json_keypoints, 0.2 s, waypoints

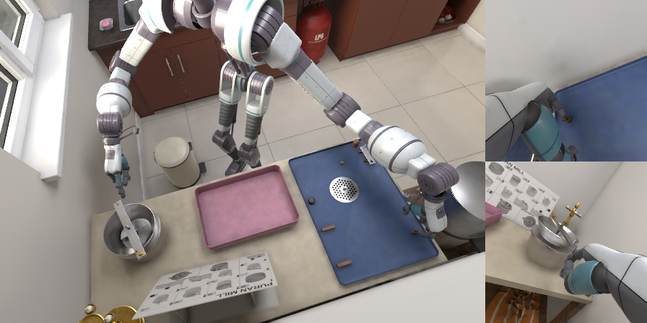R 656 -118 102, 22 14 -97, 83 50 26, 0, tips 45 96 117, 40 136 150, 8 50 80. L 178 954 53, -10 -21 -97, -42 -88 23, 42, tips 22 -15 150, 22 -100 150, 9 -55 93. Base. Camera 752 675 1113, -37 -35 -86, -56 83 -9
{"right": {"points": [629.6, -134.6, 217.9, 647.5, -123.2, 99.3, 664.0, -113.2, 104.5], "thumb": [44.8, 96.1, 117.4], "index": [40.2, 136.4, 149.5], "middle": [7.8, 50.1, 80.4]}, "left": {"points": [190.6, 979.0, 169.8, 165.0, 927.1, 60.1, 191.1, 981.6, 45.8], "thumb": [21.7, -14.9, 150.0], "index": [21.9, -100.3, 150.3], "middle": [8.8, -54.5, 92.9]}, "base": [0.0, 0.0, 0.000]}

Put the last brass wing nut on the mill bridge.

{"right": {"points": [629.3, -135.7, 218.8, 647.0, -124.3, 100.3, 663.5, -114.2, 105.4], "thumb": [44.8, 95.9, 117.5], "index": [40.3, 135.7, 149.1], "middle": [7.8, 50.1, 80.3]}, "left": {"points": [191.6, 985.8, 179.8, 168.6, 939.4, 68.7, 190.2, 983.2, 57.3], "thumb": [24.7, -23.9, 133.0], "index": [24.9, -92.3, 135.3], "middle": [8.8, -54.5, 93.0]}, "base": [-0.2, 0.1, 0.000]}
